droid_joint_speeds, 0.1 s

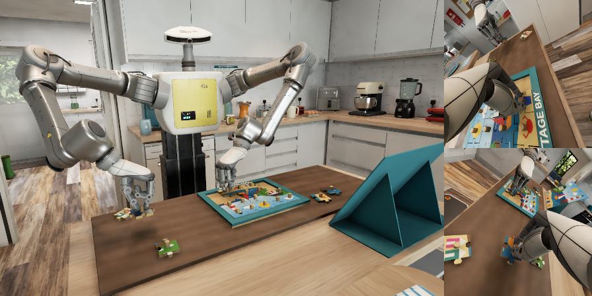R joints 88 81 -123 92 -20 45 75, 554 -361 88, 1 0 -100, 11 99 0, 0, tips 17 40 135, 17 64 136, 7 47 73, -10 45 65. L joints 103 35 -132 117 -13 -17 115, 473 -44 47, 1 -2 -100, -31 95 -2, 4, tips 16 -35 135, 17 -63 136, 7 -48 73, -11 -45 65. Torso joints 768. Base. Camera 1256 -472 412, -86 45 -24, 47 88 -3

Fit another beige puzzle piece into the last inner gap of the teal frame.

[0.18, -0.22, -0.01, 0.47, -0.17, -0.55, 0.56, 1.00, 0.000, 0.000, 0.000, 0.000, 0.000, 0.000, 0.000, 0.000, 0.000, 0.000, 0.000, 0.000, 0.07, 0.02, -0.01, 0.05, 0.03, 0.01, 0.00, 0.88, 0.000, 0.000, 0.000, -0.005, -0.021, 0.000, 0.000, 0.000, 0.019, 0.000, 0.005, 0.020, 0.001, 0.000, 0.000, 0.00]
